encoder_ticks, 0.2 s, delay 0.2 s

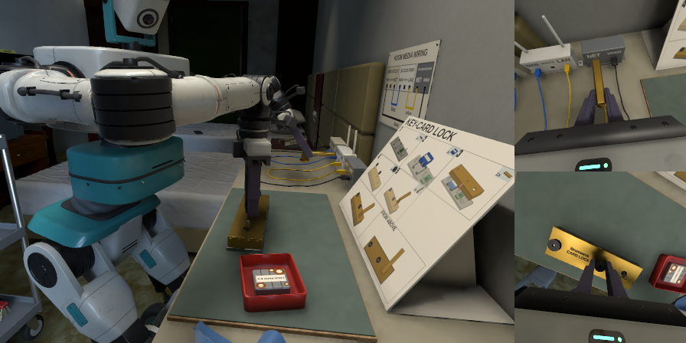R joints 91 18 -88 104 -89 92 55, 389 -19 60, 0 0 -100, 53 -85 0, 25. L joints 108 92 -104 135 -118 75 61, 435 401 104, 55 14 -82, 26 -97 0, 21. Torso joints 238. Base. Camera 609 -606 344, -32 90 -30, 94 35 4
3081,2251,1048,3236,1039,3095,2672,25,3276,3097,862,3580,709,2898,2740,21,238,0,0,2048

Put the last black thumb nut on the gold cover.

3097,2251,1033,3236,1050,3082,3211,16,3277,3098,863,3580,710,2900,2739,12,237,0,0,2048
